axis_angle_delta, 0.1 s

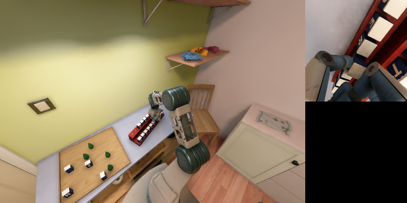R 481 -318 881, 14 -20 -97, 99 0 15, 21, tips 0 -20 157, -23 0 98, 0 21 158, -21 0 125. Base. Camera 6 108 1576, 61 -50 -62, -64 -77 0

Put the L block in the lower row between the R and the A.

position: -0.2 0.1 -0.8; gripper: 0.6; thumb: 0.0 0.5 -0.2; index: 0.0 0.0 0.0; middle: 0.0 -0.9 -0.4; ring: 0.0 0.0 0.0
base: 0.0 0.0 0.0
